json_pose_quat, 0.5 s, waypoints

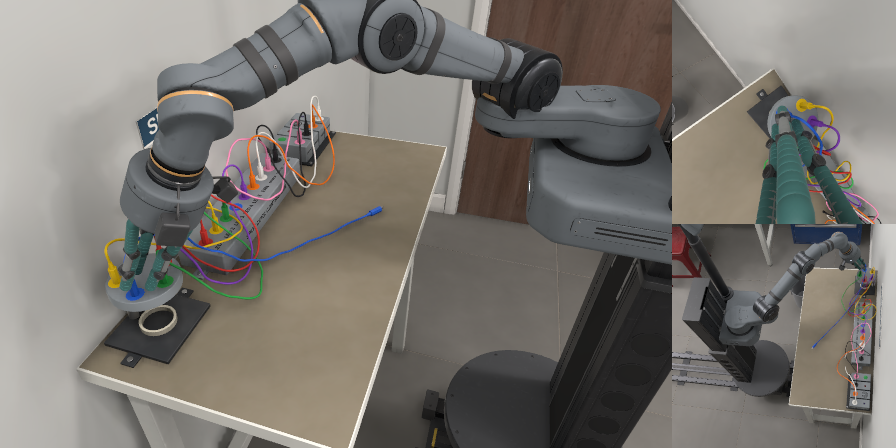R 672 441 149, 44 10 -89, 88 16 45, 23. Base. Camera 234 837 632, 26 -75 -61, -95 -32 -1
{"arm": {"position": [0.672, 0.441, 0.149], "rotation": [0.141, 0.620, 0.750, 0.185], "gripper": 0.023}, "base": [0.000, 0.000, 0.000]}

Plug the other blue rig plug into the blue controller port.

{"arm": {"position": [0.619, 0.398, 0.220], "rotation": [0.171, 0.711, 0.675, 0.095]}}
